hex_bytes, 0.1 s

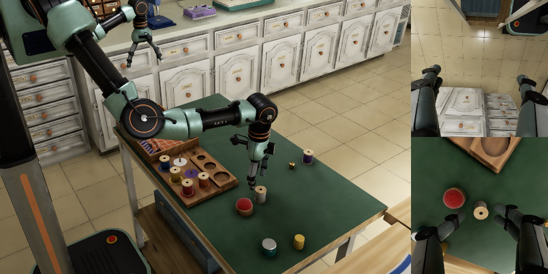R 133 742 881, 0 100 0, 38 0 93, 50, tips 0 -34 146, 12 33 147, -12 33 147. L -285 664 1605, 0 100 0, -84 0 -54, 126, tips 0 75 145, 12 -74 147, -12 -74 146. Base. Camera 827, -1 56 83, 100 2 0

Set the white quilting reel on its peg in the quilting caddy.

7D18028568008008009A98008008008008008008008008008047FE800800800800000800800800800800800800800800800800800
